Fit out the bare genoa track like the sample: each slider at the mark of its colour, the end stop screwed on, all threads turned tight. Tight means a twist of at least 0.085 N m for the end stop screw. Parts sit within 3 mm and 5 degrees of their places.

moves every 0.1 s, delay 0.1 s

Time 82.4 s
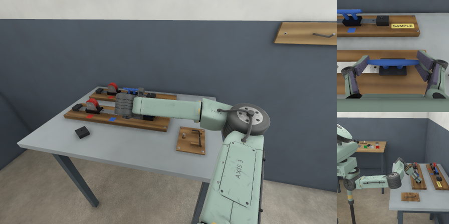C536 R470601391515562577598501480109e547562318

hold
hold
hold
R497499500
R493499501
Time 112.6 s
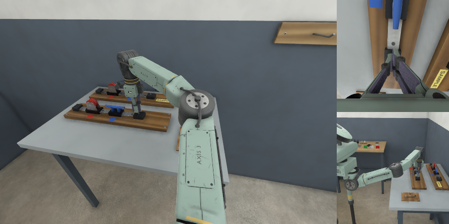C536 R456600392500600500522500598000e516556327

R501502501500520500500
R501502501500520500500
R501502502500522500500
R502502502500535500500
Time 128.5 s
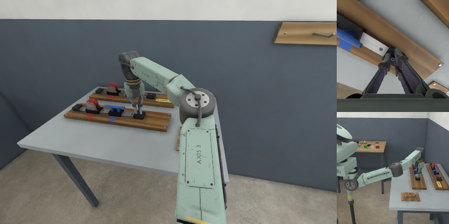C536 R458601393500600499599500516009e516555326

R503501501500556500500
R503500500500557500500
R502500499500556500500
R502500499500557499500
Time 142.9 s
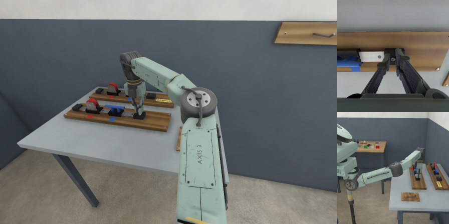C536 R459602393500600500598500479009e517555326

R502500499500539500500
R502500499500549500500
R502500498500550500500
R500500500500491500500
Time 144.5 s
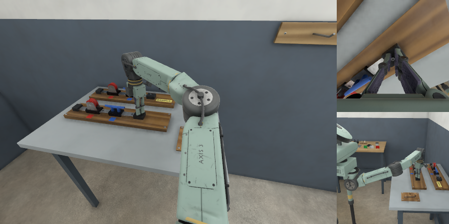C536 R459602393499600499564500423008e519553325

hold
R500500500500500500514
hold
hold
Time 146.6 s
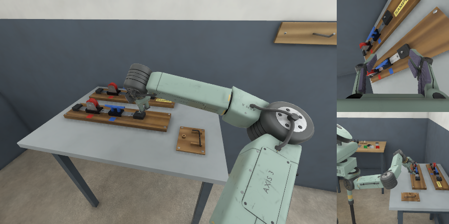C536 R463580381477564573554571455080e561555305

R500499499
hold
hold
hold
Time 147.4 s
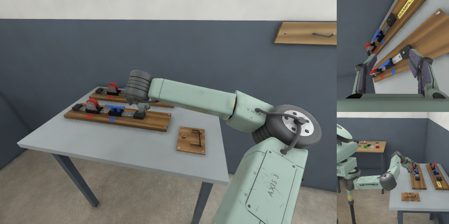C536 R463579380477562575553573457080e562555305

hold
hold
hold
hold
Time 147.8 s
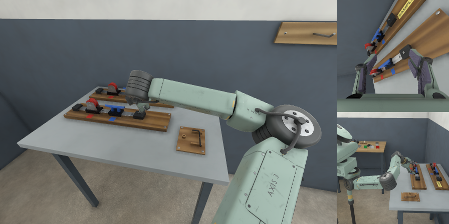C536 R463579380477562575553573457080e562555305

done
